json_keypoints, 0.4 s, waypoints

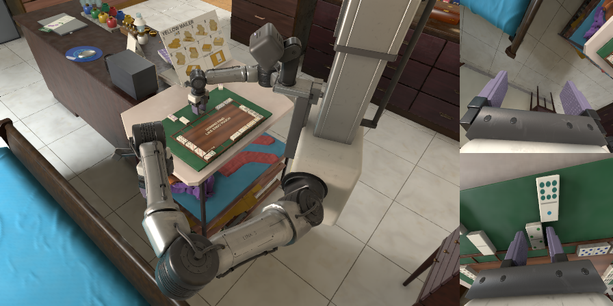R 595 -383 30, 0 0 -100, -38 -92 0, 36. L 438 281 303, 0 0 -100, 0 -100 0, 94. Base. Camera 90 761 1010, 20 -67 -72, -95 -31 3
{"right": {"points": [595.2, -383.5, 150.5, 605.8, -357.2, 30.6, 584.5, -408.9, 30.4]}, "left": {"points": [437.7, 281.4, 423.2, 437.6, 224.4, 303.2, 437.6, 338.4, 303.2]}, "base": [0.0, 0.0, 0.000]}

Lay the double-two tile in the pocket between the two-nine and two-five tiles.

{"right": {"points": [595.3, -383.6, 148.2, 602.6, -365.8, 28.3, 588.1, -400.8, 28.2]}, "left": {"points": [437.8, 281.2, 423.2, 437.7, 224.2, 303.2, 437.8, 338.2, 303.2]}}
